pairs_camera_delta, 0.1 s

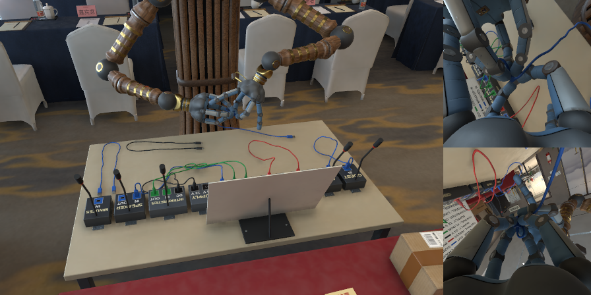R 37 -153 1485, 98 19 -2, 17 -92 -36, 7, tips 0 -13 178, 15 1 179, 0 13 179, -14 0 178. L 61 -136 1499, -52 81 26, -28 -45 85, 8, tips 0 13 161, 133 0 168, 1 -14 161, -134 0 167. Base. Camera 965, 0 -80 -60

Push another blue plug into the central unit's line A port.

R: position x=+1 y=+0 z=-1 rotation rx=-0.1 ry=+0.2 rz=+0.0 grip=-7 thumb thumb_x=+0 thumb_y=+29 thumb_z=-20 index index_x=-41 index_y=-1 index_z=-32 middle middle_x=+1 middle_y=-41 middle_z=-33 ring ring_x=+40 ring_y=+0 ring_z=-32 | L: position x=-1 y=+0 z=+1 rotation rx=+0.0 ry=-0.1 rz=+0.1 grip=+11 thumb thumb_x=+0 thumb_y=+7 thumb_z=+3 index index_x=+13 index_y=+0 index_z=-10 middle middle_x=-1 middle_y=-4 middle_z=+2 ring ring_x=-11 ring_y=+0 ring_z=-8 | base forward=+0 left=+0 turn_left=+0.0
